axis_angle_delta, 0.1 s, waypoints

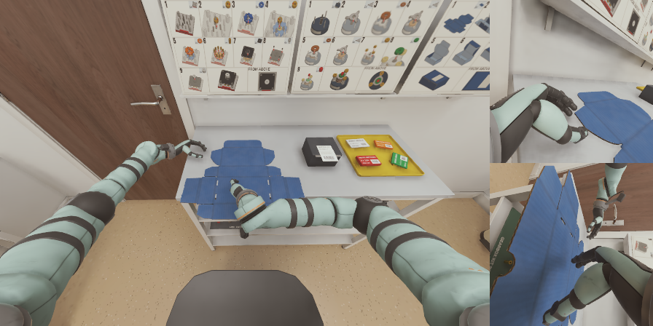R 422 -2 31, 50 -36 -78, 64 76 6, 81, tips 13 -11 103, 18 89 104, 3 90 105. L 622 190 31, -14 -88 -45, -99 17 -2, 31, tips 13 -17 104, 18 -61 105, 4 -61 105. Base. Head 0 45. Camera 118 2 549, 65 0 -76, 0 -100 0

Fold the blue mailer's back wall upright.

right position: -0.7 0.7 -0.1; rotation: -0.84 -0.41 0.36 1.7; thumb: -0.1 0.1 0.0; index: 0.0 0.0 0.0; middle: 0.0 0.0 0.0
left position: 0.3 -0.1 -0.1; rotation: -0.70 0.69 0.21 2.2; gripper: 2.0; thumb: 0.0 -0.5 0.0; index: 0.0 0.8 0.0; middle: 0.0 0.7 0.0
base: 0.0 0.0 0.0
head: 0.3 -0.1
